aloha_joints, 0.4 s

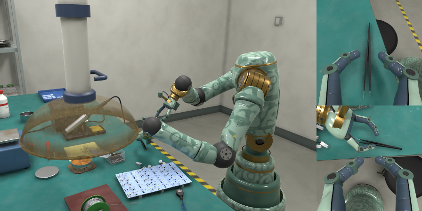R joints 66 -10 -63 95 30 -89 126, 399 205 108, 45 46 -77, 70 -71 -1, 13, tips 0 -12 96, 0 12 97. L joints 25 36 7 95 80 -87 36, 448 239 33, 38 -69 -62, -87 -49 1, 21, tips 0 16 96, 0 -16 97. Torso joints 254. Camera 154 1173 481, 24 -92 -30, -97 -25 1
[0.437, 0.626, 0.120, 1.665, 1.396, -1.515, 0.626, 0.26, 0.000, 0.016, 0.096, 0.000, -0.016, 0.097, 1.155, -0.172, -1.103, 1.660, 0.524, -1.548, 2.200, 0.16, 0.000, -0.012, 0.096, 0.000, 0.012, 0.097, 0.254]

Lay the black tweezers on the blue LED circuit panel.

[0.433, 0.593, 0.086, 1.630, 1.360, -1.471, 0.585, 0.26, 0.000, 0.016, 0.096, 0.000, -0.017, 0.097, 1.156, -0.172, -1.103, 1.660, 0.524, -1.548, 2.200, 0.16, 0.000, -0.012, 0.096, 0.000, 0.012, 0.096, 0.254]
